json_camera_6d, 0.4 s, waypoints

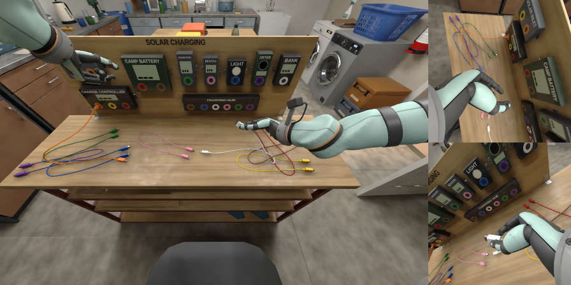R 90 -51 441, -94 3 34, 32 -33 89, 0, tips 13 31 104, 13 49 105, 6 38 53. L -274 -191 386, 54 -25 81, 64 -50 -58, 11, tips 12 -23 104, 13 -56 105, 6 -37 62. Base. Head 0 42. Camera 503, 0 -64 -76
{"right": {"position": [0.090, -0.051, 0.441], "rotation": [-0.142, -0.942, -0.304, 0.316, -0.334, 0.888], "gripper": 0.000, "thumb": [0.013, 0.031, 0.104], "index": [0.013, 0.049, 0.105], "middle": [0.006, 0.038, 0.053]}, "left": {"position": [-0.274, -0.191, 0.386], "rotation": [-0.550, -0.828, 0.108, 0.640, -0.500, -0.583], "gripper": 0.011, "thumb": [0.012, -0.023, 0.104], "index": [0.013, -0.056, 0.105], "middle": [0.006, -0.037, 0.062]}, "base": [0.000, 0.000, 0.000], "head": [0.001, 0.741]}

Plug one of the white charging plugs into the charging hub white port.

{"right": {"position": [0.136, -0.087, 0.404], "rotation": [0.252, -0.967, -0.031, 0.337, 0.057, 0.940], "gripper": 0.000, "thumb": [0.016, 0.054, 0.093], "index": [0.018, 0.025, 0.093], "middle": [0.006, 0.037, 0.053]}, "left": {"position": [-0.275, -0.191, 0.386], "rotation": [-0.550, -0.828, 0.107, 0.640, -0.501, -0.583], "gripper": 0.011, "thumb": [0.012, -0.023, 0.104], "index": [0.013, -0.056, 0.105], "middle": [0.006, -0.037, 0.062]}, "base": [0.000, 0.000, 0.000], "head": [0.000, 0.741]}
